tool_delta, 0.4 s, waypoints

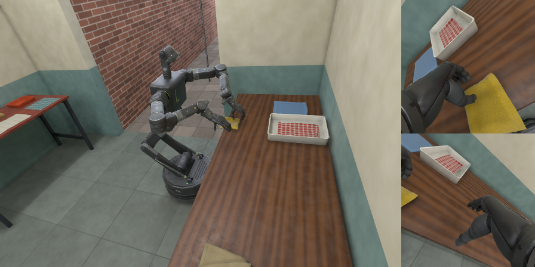R 32 846 1210, 15 99 1, 94 -14 -31, 93, tips 15 -7 124, 21 101 126, 4 101 125, -12 102 121, -28 101 104. L 162 922 1433, -10 100 1, -92 -9 39, 40, tips 15 -19 125, 21 -74 126, 4 -75 126, -13 -75 122, -27 -77 110. Base. Camera 986, -8 58 81, 99 13 0

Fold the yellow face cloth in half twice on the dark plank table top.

R500500500500500500499t500500500i500501500m500500500r500500500l500500500 L494523477511508497507t500504500i500497500m500497500r500497500l500497500 B500500500
